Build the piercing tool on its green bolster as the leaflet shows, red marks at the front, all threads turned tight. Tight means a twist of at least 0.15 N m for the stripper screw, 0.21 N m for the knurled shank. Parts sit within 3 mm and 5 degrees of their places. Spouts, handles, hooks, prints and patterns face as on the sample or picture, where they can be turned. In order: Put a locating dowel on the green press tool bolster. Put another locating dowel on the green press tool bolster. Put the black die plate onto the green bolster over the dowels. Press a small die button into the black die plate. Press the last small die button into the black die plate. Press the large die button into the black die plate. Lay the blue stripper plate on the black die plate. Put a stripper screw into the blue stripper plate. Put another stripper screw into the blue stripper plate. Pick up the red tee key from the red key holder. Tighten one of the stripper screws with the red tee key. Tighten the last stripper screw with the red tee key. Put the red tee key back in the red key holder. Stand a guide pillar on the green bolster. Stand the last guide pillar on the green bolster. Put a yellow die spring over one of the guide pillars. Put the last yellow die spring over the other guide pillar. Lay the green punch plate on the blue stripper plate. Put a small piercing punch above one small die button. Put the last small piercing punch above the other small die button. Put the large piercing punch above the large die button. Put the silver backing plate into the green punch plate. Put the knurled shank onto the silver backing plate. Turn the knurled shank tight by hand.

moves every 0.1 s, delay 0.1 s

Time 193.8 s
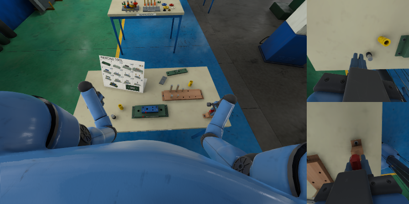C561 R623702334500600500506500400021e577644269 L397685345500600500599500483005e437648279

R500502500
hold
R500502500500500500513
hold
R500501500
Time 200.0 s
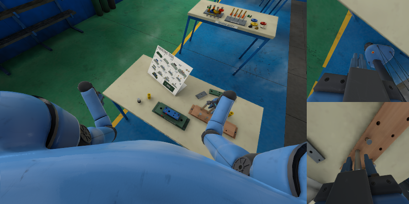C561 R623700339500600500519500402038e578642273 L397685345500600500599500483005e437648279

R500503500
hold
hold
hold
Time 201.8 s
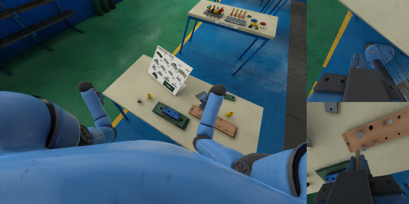C561 R593682339501600500579499439018e567647267 L397685345500600500599500483005e437648279

R444507522500471501500
R442501516500475501500
R440495509500479500500
R439492505500482500500
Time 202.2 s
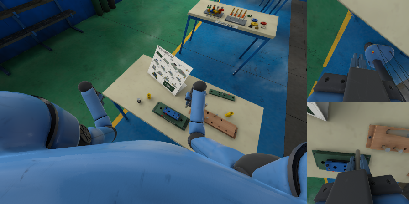C562 R568685347501600500597499476018e560646270 L397685345500600500599500483005e437648278

R439490503501483501500
R439490502500484501500
R439493501500485501500
R441498501500485501500
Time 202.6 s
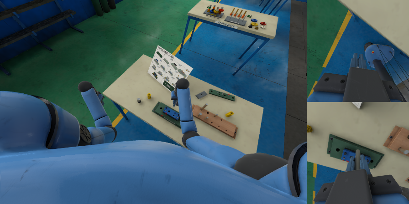C561 R541681348501600500600499501018e553645272 L397685345500600500599500483005e437648279

R446507501500486500500
R454516500500489500500
R472518500500494501500
R489516500500497501500
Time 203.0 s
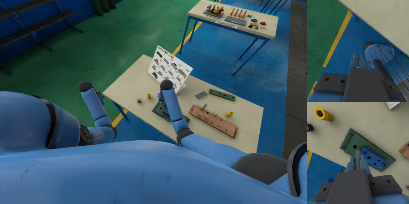C562 R520686348501600500598499520018e545644274 L397685345500600500599500483005e437648279

R498510500
hold
hold
hold
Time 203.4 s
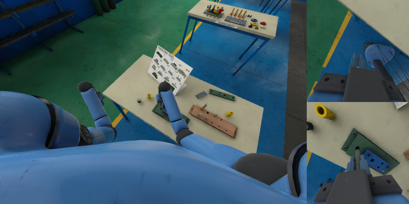C562 R518689348500600500598500522018e544644274 L397685345500600500599500483005e437648279

hold
hold
hold
hold
R500503500
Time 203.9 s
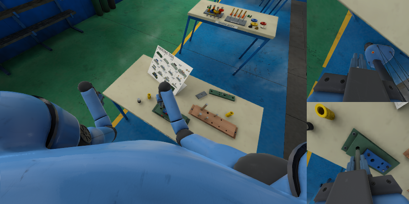C562 R518689348500600500598500522018e545644274 L397685345500600500599500483005e437648279

R500508500
R500512500
R499514501
R499513501
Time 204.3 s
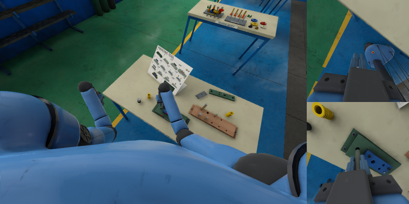C562 R518693348500600500598500522018e545644274 L397685345500600500599500483005e437648279

R500511500
R501506499
hold
hold
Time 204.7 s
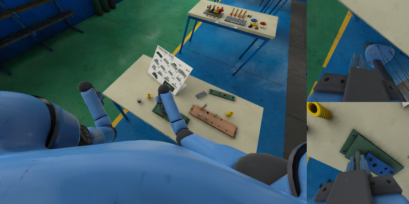C561 R518697349500600500598500522018e545644274 L397685345500600500599500483005e437648279

hold
R500508500
R500513500
R500518499
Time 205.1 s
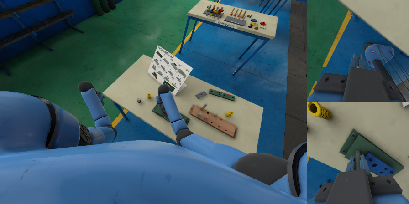C561 R518697349500600500598500522018e544644275 L397685345500600500599500483005e437648279

R501522499
R501525499
R501524500
R501521500
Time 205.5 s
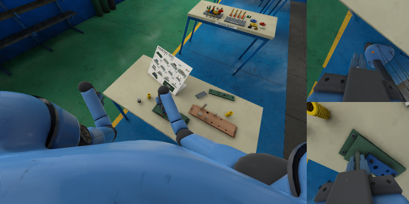C561 R518701350500600501598499522018e544644276 L397685346500600500599500483005e437648280

R501518499
R500516499
hold
hold
